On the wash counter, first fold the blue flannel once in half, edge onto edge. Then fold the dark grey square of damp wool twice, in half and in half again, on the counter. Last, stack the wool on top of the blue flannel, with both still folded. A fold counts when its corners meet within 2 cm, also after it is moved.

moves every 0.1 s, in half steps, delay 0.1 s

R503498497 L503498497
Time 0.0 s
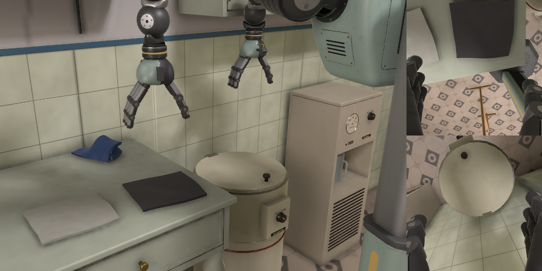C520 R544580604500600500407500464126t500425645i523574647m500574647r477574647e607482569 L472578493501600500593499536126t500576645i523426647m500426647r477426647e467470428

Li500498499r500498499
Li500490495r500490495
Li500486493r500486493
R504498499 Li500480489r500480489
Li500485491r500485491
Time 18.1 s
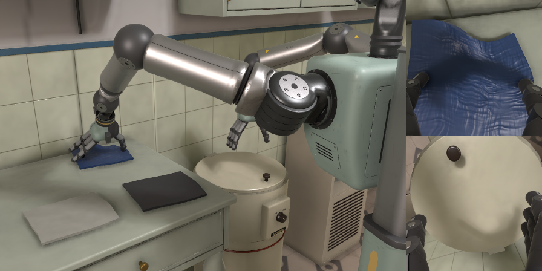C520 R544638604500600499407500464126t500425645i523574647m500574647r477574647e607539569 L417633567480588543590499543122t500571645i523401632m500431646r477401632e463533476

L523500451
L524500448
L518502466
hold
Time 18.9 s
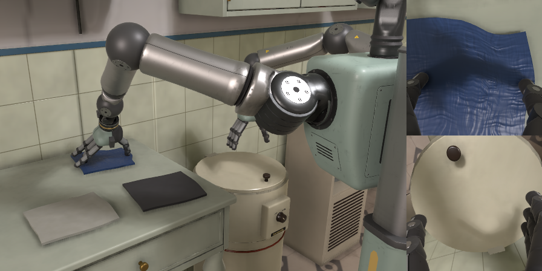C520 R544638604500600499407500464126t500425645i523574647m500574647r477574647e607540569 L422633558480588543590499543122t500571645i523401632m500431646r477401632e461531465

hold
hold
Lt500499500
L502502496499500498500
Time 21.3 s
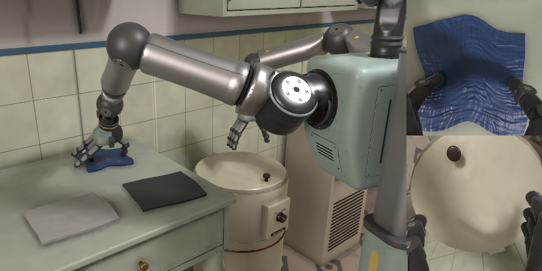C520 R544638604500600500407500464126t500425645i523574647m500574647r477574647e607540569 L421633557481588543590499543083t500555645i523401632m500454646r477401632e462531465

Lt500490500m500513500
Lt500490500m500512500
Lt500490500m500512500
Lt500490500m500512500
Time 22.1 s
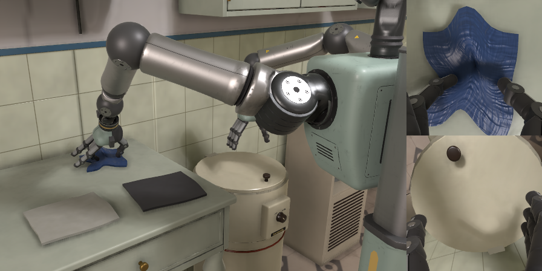C520 R544638603500600500407500464126t500425645i523574647m500574647r477574647e607540569 L421633557480588543590499543049t500538645i523401632m500472647r477401632e462531465

Lt500488500m500513500
Lt500488500m500499500
L500504497t500497499i500497497m500506498r500497497
Lt500493498i500499499m500515495r500499499
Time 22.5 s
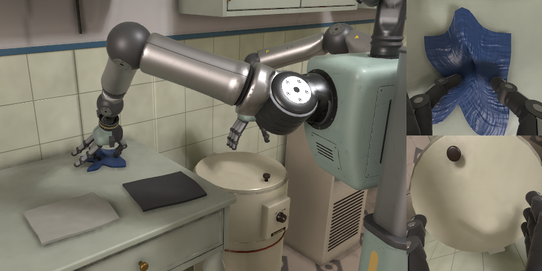C520 R544638603500600500407500464126t500425645i523574647m500574647r477574647e607540569 L422633558480588543590499543038t500531645i523401632m500475647r477401632e462531465

L500504497t500489497i500502502m500523493r500502502
Lt500486496i500505504m500523492r500505504
Lt500487497i500506505m500515495r500506505
L502502496t500489498i500506504m500509497r500506505
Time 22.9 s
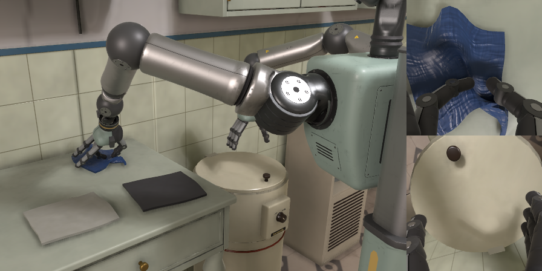C520 R544638604500600499407500464126t500425645i523574647m500574647r477574647e607540569 L422634558481588543590499543010t500523643i523404635m500495641r477404635e462531465

Lt500492499i500505504m500506499r500506504
Lt500493499m500505500
Lt500494499m500505500r500505503
Lt500494499m500506499r500507504
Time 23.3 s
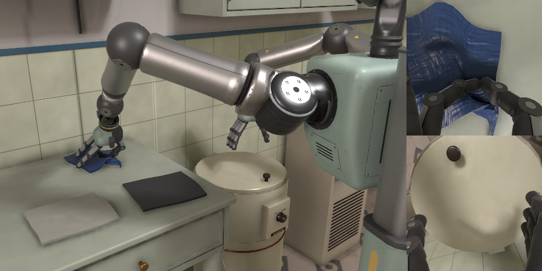C520 R544638603500600500407500464126t500425645i523574647m500574647r477574647e607540569 L422634557480588542590500543000t500515642i523411640m500502641r477407637e462531465

Li500501500m500505499
Lt500496500m500502500r500507504
Lt500498500i500502501m500499501r500507504
L502502499t500499501i500505503m500498502r500507504
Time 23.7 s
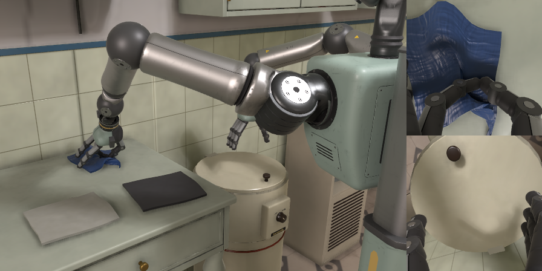C520 R544638603500600500407500464126t500425645i523574647m500574647r477574647e607540569 L422633557480588542590500543000t500515643i523412640m500501642r477410639e462531465

Lt500500501i500504502m500497502r500507504
Li500501500m500497502r500504502
Li500497498r500501501
Li500493496m500497502r500498499
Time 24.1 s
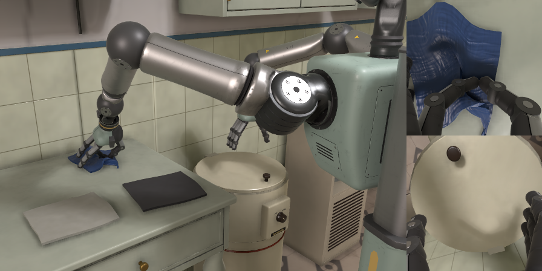C520 R544638603500600500407500464126t500425645i523574647m500574647r477574647e607540569 L421633557480588542590500543000t500515644i523416642m500499644r477412639e462531465

Lt500501501i500492495r500496497
Lt500505502i500494496m500494503r500496497
Lt500523506i500493495m500472507r500493495
Lt500545504i500491493m500445505r500492494
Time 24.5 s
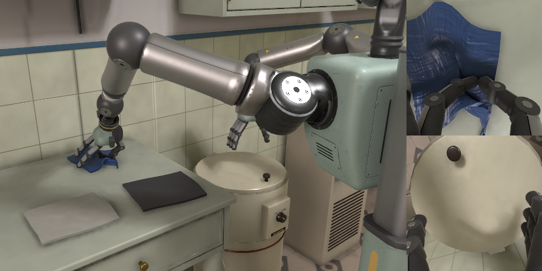C520 R544638603500600500407500464126t500425645i523574647m500574647r477574647e607540569 L422633557481588543590499543006t500517645i523407636m500493647r477406636e462531465

Lt500550501i500491493m500438500r500492494
Lt500549496m500436495r500494495
Lt500533494i500497497m500445488
Lt500515496m500462486
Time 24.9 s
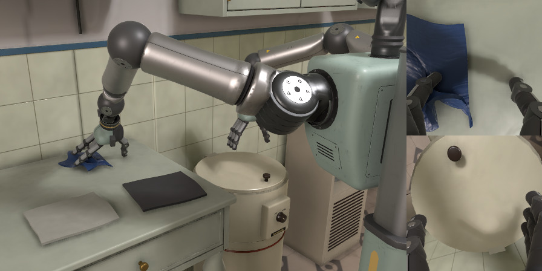C520 R545638604500600500407500464126t500425645i523574647m500574647r477574647e607540569 L422633558480588543590500543106t500563647i523398629m500439649r477396628e462531465

Lt500505499m500475488
Li500496497m500486492
Lt500499500i500496496m500496497r500504504
Lt500498500m500503502
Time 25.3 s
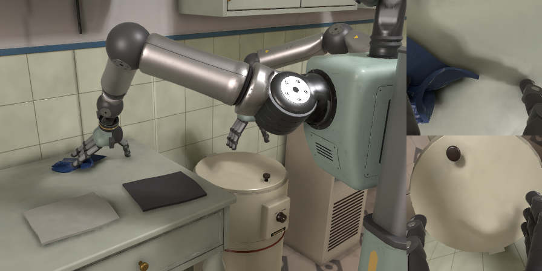C520 R544638603500600500407500464126t500425645i523574647m500574647r477574647e607539569 L421634557480588542590500543126t500572645i523398630m500411637r477395626e462531466

L502500499t500499500i500499499m500508505r500505505
L502502499m500511506
Lm500514506r500505504
Lm500515506r500505504
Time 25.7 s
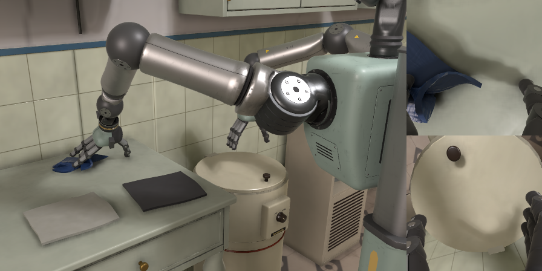C520 R544638603500600500407500464126t500425645i523574647m500574647r477574647e607539569 L421634557480588542590500543126t500571645i523397629m500418641r477397629e462531466

Lt500499500m500515506
Lm500515506
Lm500516506
Lm500516505r500501501
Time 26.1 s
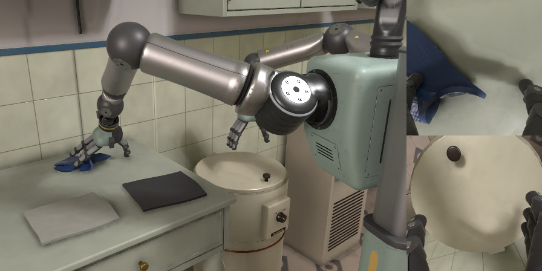C520 R544638603500600500407500464126t500425645i523574647m500574647r477574647e607540569 L421634557479588542590501543126t500570645i523397629m500425644r477399631e462531466

Lm500516505
Lm500516505
Lr500499500
Lm500515504
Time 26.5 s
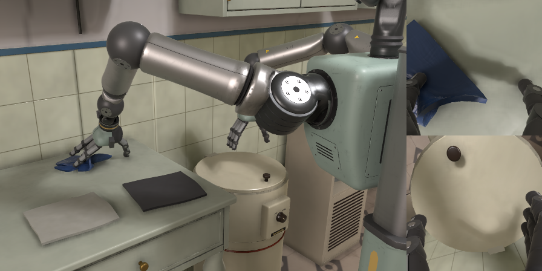C520 R544638603500600500407500464126t500425645i523574647m500574647r477574647e607540569 L421634557479588542590501543123t500570645i523397629m500429646r477399631e462531466

Lm500515504r500499499
Lr500499499
Lr500497497
Lr500496496
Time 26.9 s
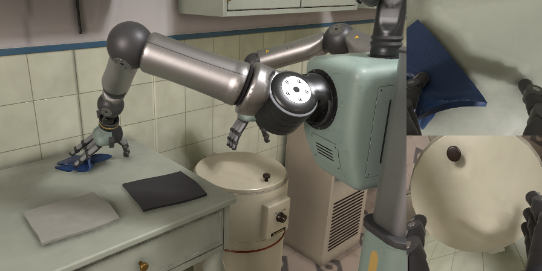C520 R544638603500600500407500464126t500425645i523574647m500574647r477574647e607540569 L421634557479588542590501543121t500570645i523397629m500431647r477400631e462530466

L507500499m500514503r500496496
L506474498r500495495
L503448497500500494500r500497497
L493434495498496494500m500505501r500498498
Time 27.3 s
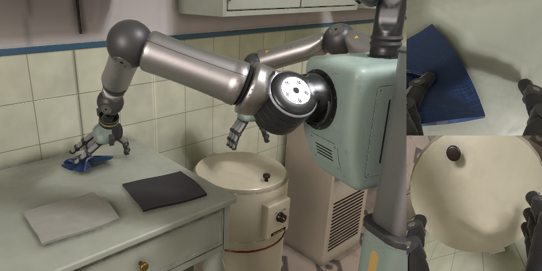C520 R544638604500600499407500464126t500425645i523574647m500574647r477574647e607540569 L421630557480588542590500543111t500570645i523397629m500441649r477399630e462530465

L483436486492492494500m500492498
L466446476490492495500m500489497r500497497
L450454469490492495500m500489497r500497497
L433462460489492494500
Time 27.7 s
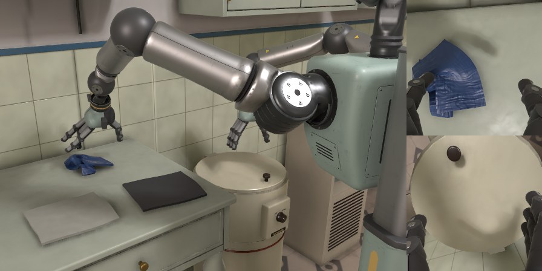C520 R544638604500600499407500464126t500425645i523574647m500574647r477574647e607539569 L415618553482591536588499548116t500570645i523397629m500436648r477399631e464524465

L431470457489492494500
L455482470
L488490489
hold
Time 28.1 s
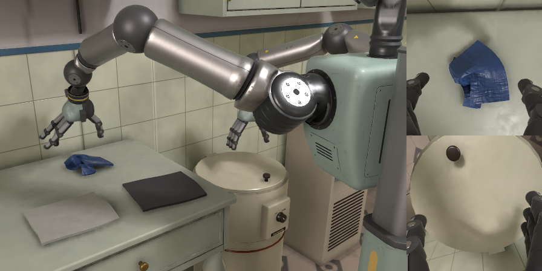C520 R544638604500600499407500464126t500425645i523574647m500574647r477574647e607539569 L403614547484594530586498551120t500570645i523397629m500432646r477399631e466522468

L504496499
L507498496498498501500t500496500m500503500r500498498
L528504486496488498500t500493500m500506500e498502494
L550512475493478495500t500490500m500509500
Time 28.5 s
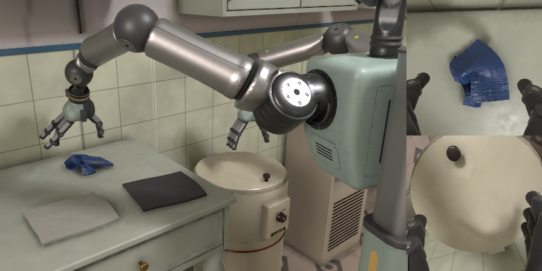C520 R544638604500600499407500464126t500425645i523574647m500574647r477574647e607539569 L405614546483594529585499553116t500568645i523397629m500434646r477400631e466522468

L557516472492474494500t500490500m500510500
L551520477491472492500t500492500m500511500
L540526482491472492500t500494500m500511500
L526530488492474494500t500495500m500511500
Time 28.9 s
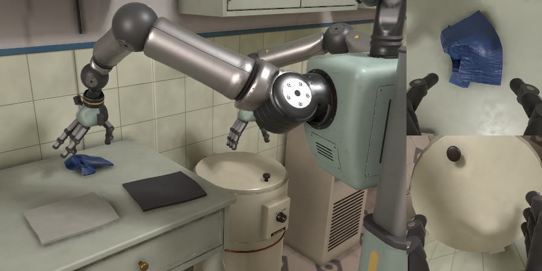C520 R544638603500600500407500464126t500425645i523574647m500574647r477574647e607539569 L416619540483597518571499571091t500557645i523397629m500448646r477400632e466521466

L515534493495482494500t500494500m500511500
L507538496497490497500t500493500m500506500
L503544497t500492500m500505500
L503546497t500491499m500504500
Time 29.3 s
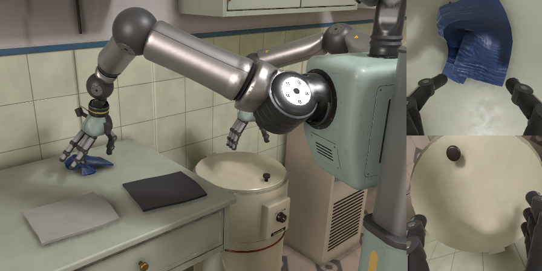C520 R544638603500600500407500464126t500425645i523574647m500574647r477574647e607539569 L418628539484598514564500577075t500550645i523397629m500457646r477400632e464525469

L503530497500500500500t500491499
Lt500501500i500501501m500506500r500498498
Lt500503500i500501500m500501500
Lt500501500i500500499r500497497
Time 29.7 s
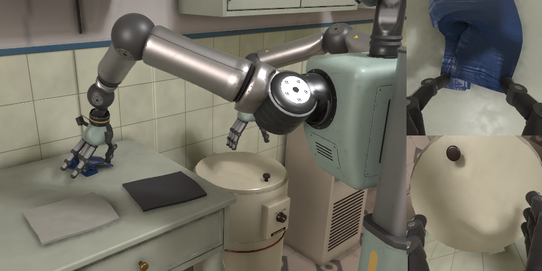C520 R544638604500600499407500464126t500425645i523574647m500574647r477574647e607539569 L418632539484598514564500577067t500546645i523398630m500462646r477401632e464526470

Lt500495500i500499499
Lt500495500
L502500499t500498500m500503500r500497497
L503504500t500494500i500503503m500512499r500499499
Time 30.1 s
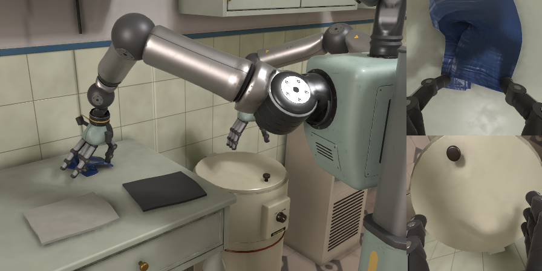C520 R544638604500600500407500464126t500425645i523574647m500574647r477574647e607539569 L418632539484598514564500577065t500543645i523397628m500461646r477401632e464527470

L503506500t500498500i500500501m500499500r500497497
L502506499m500497500r500497498
L503508497m500493501
L503512497m500495501r500496496
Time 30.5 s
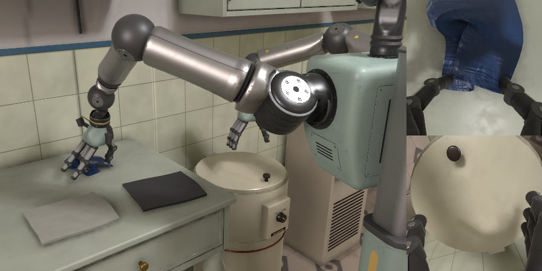C520 R544638603500600500407500464126t500425645i523574647m500574647r477574647e607539569 L418633540484598514564499577059t500541645i523398630m500463646r477400632e464527470

L502498499m500495501
Lm500495501
Lm500495501
Lt500501500m500496500
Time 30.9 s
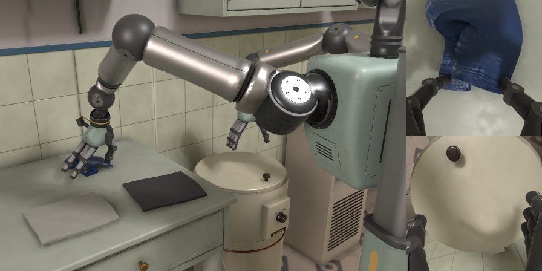C520 R544638604500600499407500464126t500425645i523574647m500574647r477574647e607540569 L418633540484598514564499577062t500541645i523399630m500460647r477398629e464527471

hold
Li500498498
L502500496m500498500
Lt500502501
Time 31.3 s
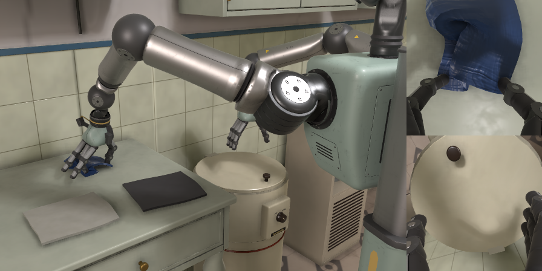C520 R544638604500600499407500464126t500425645i523574647m500574647r477574647e607539569 L418633540484598514564499577064t500541645i523399631m500459647r477397629e464527471

L502502496m500499501
L503504497
Lm500499500
Lt500497500i500499499m500505500r500501501
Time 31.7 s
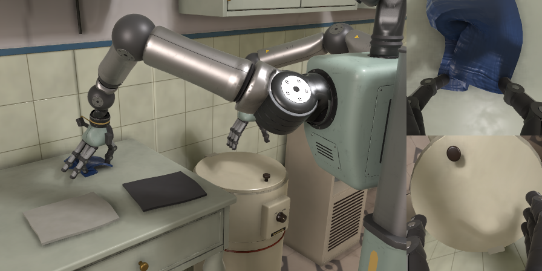C520 R544638603500600500407500464126t500425645i523574647m500574647r477574647e607539569 L418633540484598514564499577065t500541645i523399631m500459647r477397629e464527470

L502504496499500498500t500493499i500502501m500511499r500504504
Lt500492499i500506505m500513499r500506505
Li500507505m500510499r500506505
Lt500494500i500504503r500506505
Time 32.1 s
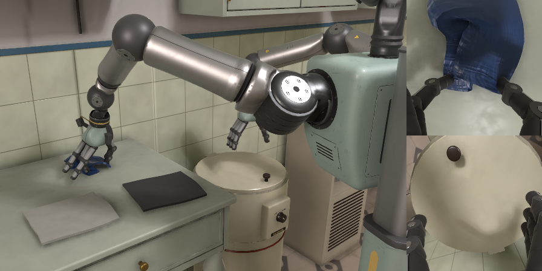C520 R544638604500600500407500464126t500425645i523574647m500574647r477574647e607540569 L418633540484598514564499577052t500537645i523405636m500467646r477402633e464527471

Lr500506505
L503502497t500496500i500496497
Li500494496r500500499
Lt500498500i500496497m500501501r500497497
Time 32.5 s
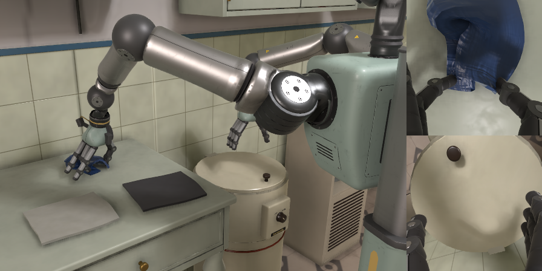C520 R544638603500600500407500464126t500425645i523574647m500574647r477574647e607540569 L418633540484598514564499577047t500534645i523408638m500469646r477407638e464527471

Lt500508503i500496497m500491503r500496497
Lt500528504i500494495m500472504
Lt500539501i500493494m500460501r500490491
Lt500536498i500496496m500461497r500493494
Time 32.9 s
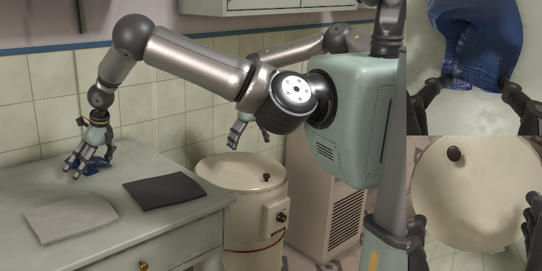C520 R544638603500600500407500464126t500425645i523574647m500574647r477574647e607539569 L418633540484598514564499577071t500545649i523403634m500456650r477405636e464527471

Lt500528494i500496496m500469493r500493494
Lt500522492m500479493r500493494
Lt500514493i500493494m500487495r500496496
Lm500494497
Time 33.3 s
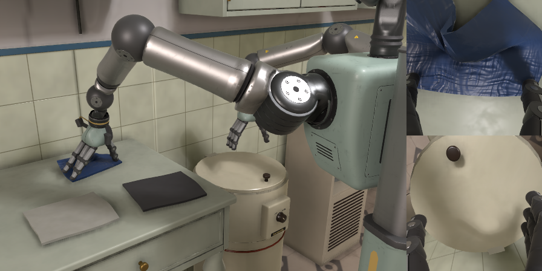C520 R544638603500600499407500464126t500425645i523574647m500574647r477574647e607540569 L418634539485598514564499577126t500580643i523402633m500416643r477398629e464527470

Lt500504497i500496496m500502501
L504500499t500502499m500509504
Lt500499500m500510504
Lt500497502i500499499m500511504
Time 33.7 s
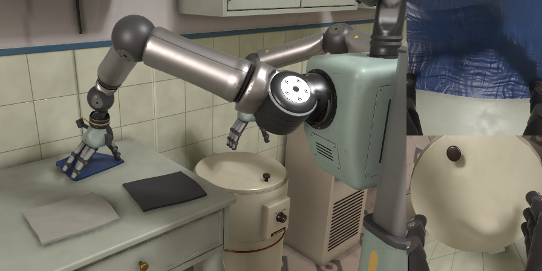C520 R544638604500600499407500464126t500425645i523574647m500574647r477574647e607539569 L418634539485598514564499577126t500584641i523398630m500417643r477398629e464527471

Lt500495502m500511503
Lt500494503m500510503
Lt500494503m500509503
Lt500494503
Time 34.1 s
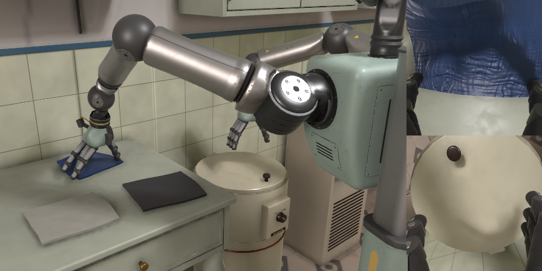C520 R544638604500600500407500464126t500425645i523574647m500574647r477574647e607539569 L418634540484598513564500577126t500580642i523397629m500425645r477398629e464527471

Lt500493504m500507503
Lt500493504m500507503
Lt500492504
L502486496
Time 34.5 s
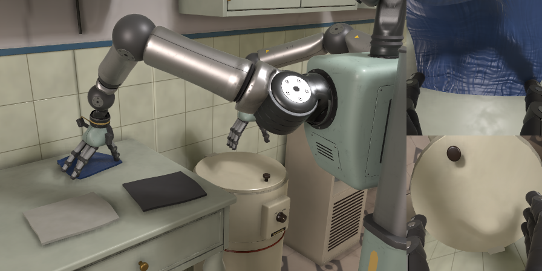C520 R544638603500600500407500464126t500425645i523574647m500574647r477574647e607539569 L418634540484598514564499577126t500578644i523397629m500426646r477398629e464527471

L500458497t500493503
L494440505501498502500t500496501m500502501
L485436513500496503500t500502499m500496499
L468442525500494503500t500504498m500495498
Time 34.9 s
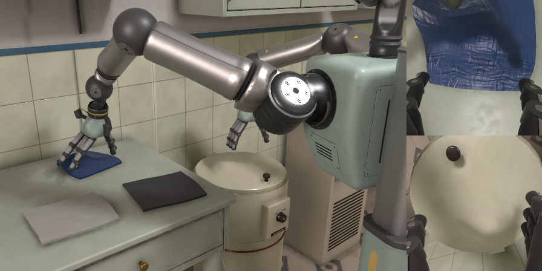C520 R544638603500600500407500464126t500425645i523574647m500574647r477574647e607539569 L416623541484598514563500578123t500572647i523397629m500430648r477398629e466522471

L449452539501494502500
L455468536501496502500
L480486517
L498494501m500499500
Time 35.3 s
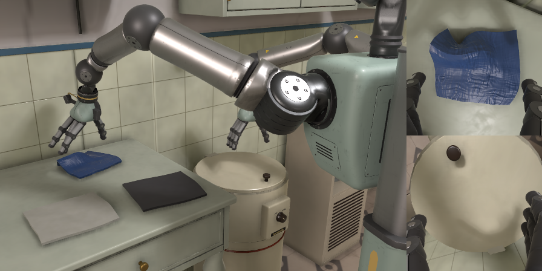C520 R544638604500600499407500464126t500425645i523574647m500574647r477574647e607539569 L407617548483598513560500580126t500575645i523397629m500427647r477398629e468523480

hold
hold
hold
hold
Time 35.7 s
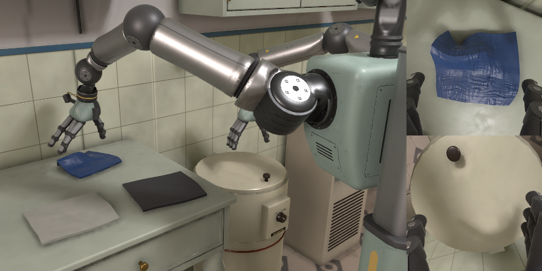C520 R544638603500600500407500464126t500425645i523574647m500574647r477574647e607539569 L407617547482597514560500580126t500575645i523397629m500426647r477398629e468523480

L502498499
L502498499
hold
hold
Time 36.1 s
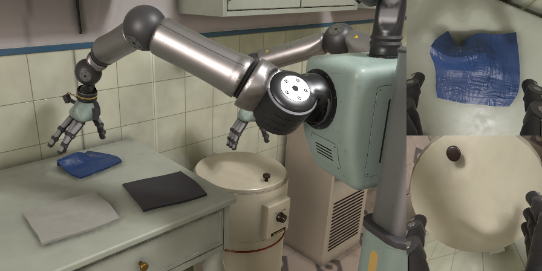C520 R544638603500600500407500464126t500425645i523574647m500574647r477574647e607539569 L407617547482597514560500580126t500575645i523397629m500426647r477398629e468523480

L483500514504500505500t500498500m500502500
L462502530507498508500t500495500m500505500
L458510534505498509500t500492500m500508500
L465514527505498509500t500490500m500510500
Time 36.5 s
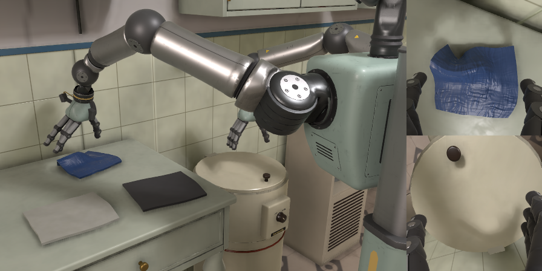C520 R544638604500600500407500464126t500425645i523574647m500574647r477574647e607539569 L400618553478596516559500580121t500570645i523397629m500431647r477398629e469527486

L476516521508498509500t500490500m500511500
L485518510508498509500t500491500m500510500
L496524501505500506500t500493500m500504500
L501532502t500496500m500499500
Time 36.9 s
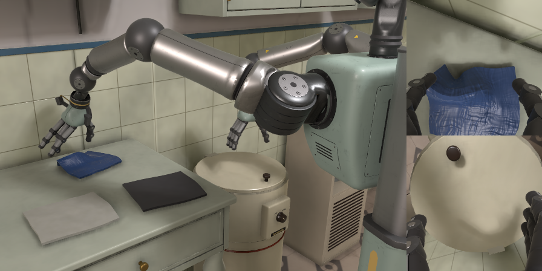C520 R544638603500600500407500464126t500425645i523574647m500574647r477574647e607539569 L396623556473594520559500581099t500560646i523397629m500443647r477398629e467531487

L503542500t500502500i500501501m500506500r500501501
L502544499t500504499i500500501m500501499r500499500
L503528497t500500499m500502499
Lm500501500
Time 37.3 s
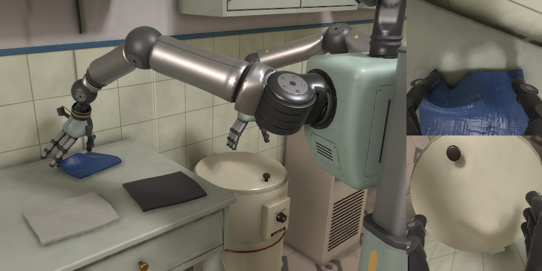C520 R544638604500600499407500464126t500425645i523574647m500574647r477574647e607539569 L396632556473594520559500581099t500561645i523397629m500444646r477397629e466535489

Lt500493501i500502501m500511501r500503502
Lt500497500i500498498m500501501r500501500
hold
Li500497498m500495500r500498499
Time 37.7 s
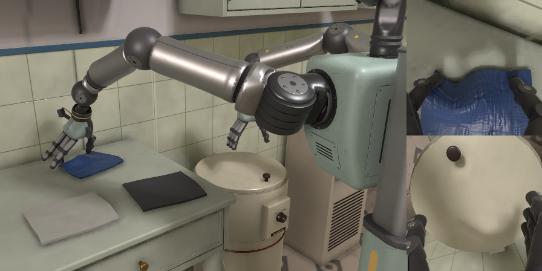C520 R544638604500600500407500464126t500425645i523574647m500574647r477574647e607539569 L396632556473594520559499581091t500557645i523400631m500447647r477399630e466535488

Li500496497m500496500r500500501
Li500498498m500498500r500500501
L503500497
L503504497
